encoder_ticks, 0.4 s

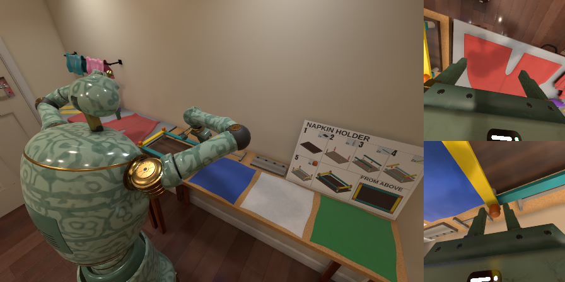R joints 125 42 -104 115 110 -97 117, 558 -183 89, 34 -7 -94, 24 97 1, 36. L joints 125 74 -81 118 164 -143 104, 432 355 190, 0 0 -100, 0 100 0, 110. Torso joints 172. Base. Camera -167 -610 687, 73 39 -57, 47 -88 0
3465,2523,862,3355,3298,948,3377,36,3473,2888,1124,3387,3916,417,3232,110,172,0,0,2048

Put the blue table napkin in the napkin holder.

3517,2522,872,3356,3367,917,3381,36,3472,2888,1124,3388,3915,418,3232,110,172,0,0,2048
